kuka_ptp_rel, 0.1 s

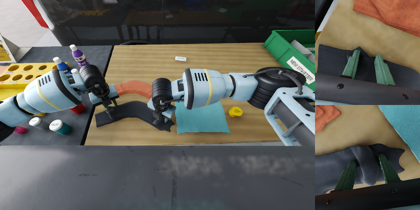R joints 99 16 -98 104 -108 82 120, 406 -18 16, 4 -2 -100, -50 -87 -1, 46. L joints 80 47 -71 106 -114 90 84, 470 239 17, 3 1 -100, 47 -88 0, 31. Torso joints 441. Base. Head 0 58. Camera 161 0 519, 53 0 -85, 0 -100 0

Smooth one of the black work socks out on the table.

R: PTP_REL {A1 0.05, A2 0.11, A3 -0.02, A4 0.21, A5 0.10, A6 0.18, A7 0.08}
R: GRIP(51.8)
L: PTP_REL {A1 -0.08, A2 0.40, A3 0.05, A4 0.30, A5 -0.01, A6 -0.07, A7 -0.07}
L: GRIP(38.2)
